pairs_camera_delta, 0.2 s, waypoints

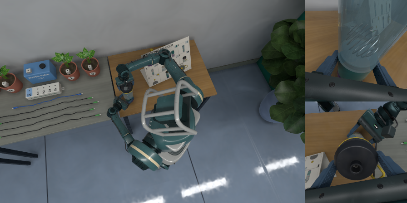R -187 -109 1282, -3 38 93, -91 38 -18, 91. L -193 -41 1445, 50 -58 64, 84 51 -19, 73. Base. Camera 2194, 3 -38 -93

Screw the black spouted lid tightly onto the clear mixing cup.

R: position x=-1 y=+0 z=+0 rotation rx=+0.2 ry=+6.0 rz=+15.4 grip=-9 | L: position x=+0 y=+0 z=+0 rotation rx=+0.0 ry=-0.2 rz=-0.2 grip=-8 | base forward=+0 left=+0 turn_left=+0.0
